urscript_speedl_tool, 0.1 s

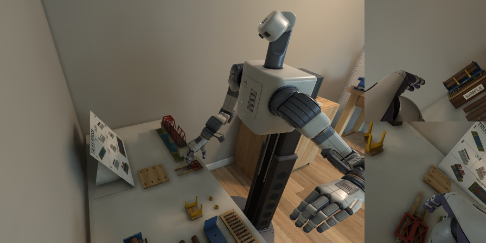R 84 721 812, 0 100 1, -91 0 -42, 83, tips 15 -2 125, 24 96 126, 7 96 126, -10 40 66, -21 39 59. L 313 450 290, -52 82 -24, 74 58 34, 96, tips 15 12 123, 21 -106 124, 4 -106 125, -13 -107 122, -28 -104 102. Base. Camera 778, 0 51 86, 100 -1 0

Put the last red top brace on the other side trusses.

speedl(in_tool([0.002, 0.001, 0.068, 0.02, 0.03, 0.00]), a=5) # right
rq_move(52) # right
set_thumb([0.000, 0.015, 0.000]) # right
set_index([0.000, -0.010, 0.000]) # right
set_middle([0.000, -0.015, 0.000]) # right
set_ring([0.000, 0.000, 0.000]) # right
set_little([0.000, 0.000, 0.000]) # right
speedl(in_tool([0.000, 0.000, 0.000, 0.00, 0.00, 0.00]), a=5) # left
rq_move(0) # left
set_thumb([0.000, 0.000, 0.000]) # left
set_index([0.000, 0.000, 0.000]) # left
set_middle([0.000, 0.000, 0.000]) # left
set_ring([0.000, 0.000, 0.000]) # left
set_little([0.000, 0.000, 0.000]) # left
set_base([0.000, 0.000, 0.00])
